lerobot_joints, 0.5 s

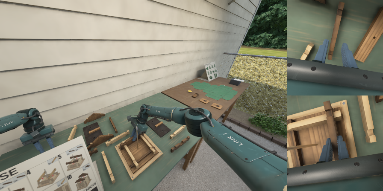R joints 77 5 -106 43 -53 68 -94, 527 8 55, -26 43 -86, 86 50 -1, 13. L joints 82 51 -108 47 -71 83 -157, 491 476 87, -23 -12 -97, -49 87 0, 32. Torso joints 497. Base. Head -7 30. Camera 119 -11 601, 86 -10 -50, -12 -99 0
{"right_j1.pos": 76.6, "right_j2.pos": 5.4, "right_j3.pos": -106.4, "right_j4.pos": 42.6, "right_j5.pos": -53.3, "right_j6.pos": 67.8, "right_j7.pos": -94.4, "right_grip.pos": 12, "left_j1.pos": 82.4, "left_j2.pos": 50.7, "left_j3.pos": -107.7, "left_j4.pos": 47.1, "left_j5.pos": -71.0, "left_j6.pos": 83.4, "left_j7.pos": -157.2, "left_grip.pos": 29, "t1.pos": 497.2, "forward.pos": 0.0, "left.pos": 0.0, "turn_left.pos": 0.0, "pan.pos": -6.8, "tilt.pos": 29.7}

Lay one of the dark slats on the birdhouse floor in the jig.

{"right_j1.pos": 76.1, "right_j2.pos": 5.0, "right_j3.pos": -106.4, "right_j4.pos": 41.8, "right_j5.pos": -53.3, "right_j6.pos": 67.8, "right_j7.pos": -94.7, "right_grip.pos": 0, "left_j1.pos": 83.8, "left_j2.pos": 50.3, "left_j3.pos": -111.2, "left_j4.pos": 47.0, "left_j5.pos": -68.6, "left_j6.pos": 82.3, "left_j7.pos": -157.7, "left_grip.pos": 29, "t1.pos": 498.3, "forward.pos": 0.0, "left.pos": 0.0, "turn_left.pos": 0.0, "pan.pos": -6.8, "tilt.pos": 29.7}
